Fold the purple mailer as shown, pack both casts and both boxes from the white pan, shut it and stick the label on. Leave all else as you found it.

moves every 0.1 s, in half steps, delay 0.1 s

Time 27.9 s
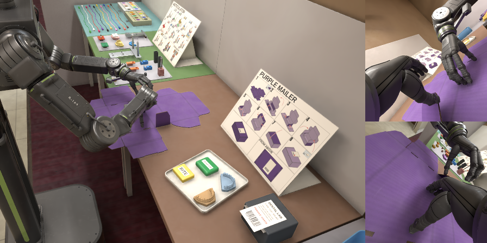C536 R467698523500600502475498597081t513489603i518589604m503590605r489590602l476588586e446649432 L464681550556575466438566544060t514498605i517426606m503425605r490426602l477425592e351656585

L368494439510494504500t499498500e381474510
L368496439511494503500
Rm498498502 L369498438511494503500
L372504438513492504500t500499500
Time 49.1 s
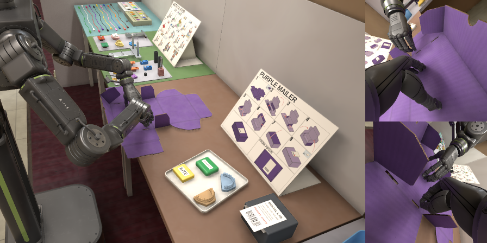C536 R475695507530593519469491595000t513537603i518544605m503540605r490542601l478541591e444641410 L455698538502600499444502583080t513507603i518411604m504410605r489410602l476413586e374654584

R500522500l499502500
R499514501
hold
hold
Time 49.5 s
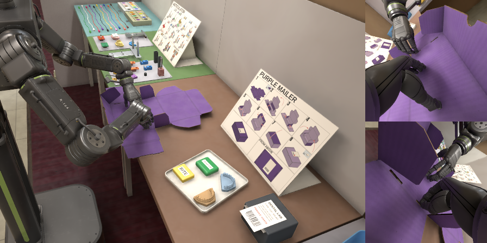C536 R474697507530593519469491595000t511537604i517542605m503541605r490542601l477543591e444642411 L455698538502600499444502583080t513507603i518411604m503410605r489410602l476413586e374654584

Rt502507498i500497499m500499499r500501500
R501510499t501501500i501500500m500501500r500501501
Rt501501499i501501500 Lt502500501
Rr500501501 Lm497504502
Rm500499500 Lt502500500
Rr500499500 Lm498504502
hold
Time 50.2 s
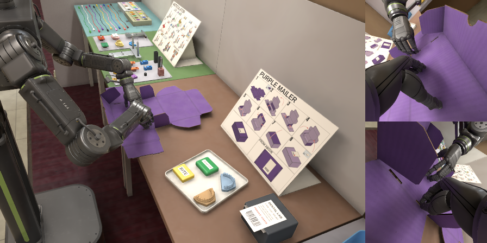C536 R474697507530593519469491595000t512536603i518543604m503541605r490543602l477543591e444642411 L455698538502600499444502583080t514507603i518411604m502410605r489410602l476413586e374654584

R500508497t501501500i500501501m501500500r499500500l500501500
R499500499t500496500i500506501m500505500r499505500l499506501 Lm499504501
R501484499497500506500t500489501i501512502m499514502r500510500l499510501 Lm500504501
R507456501494498514500t500486500i501514501m500512500r500513500l500512500 Lt500499500
R515426507491498525500t500489501i500512501m500511500
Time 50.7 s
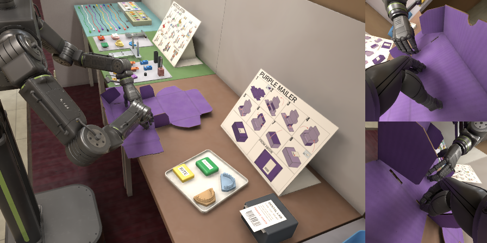C536 R475696507529594518469491595007t512530604i518550605m503549606r489549602l476550592e445641411 L455698538502600499444502583080t515507603i518411604m502410605r489410602l476413586e374654584

R523412509488496534500r500506500l501506499 Lt499499500m500504502
R532412513487496538500i500502500l501504500
R548422518487496541500t501500500i500499500 Lt498500500
R562432523487496541500l500501500
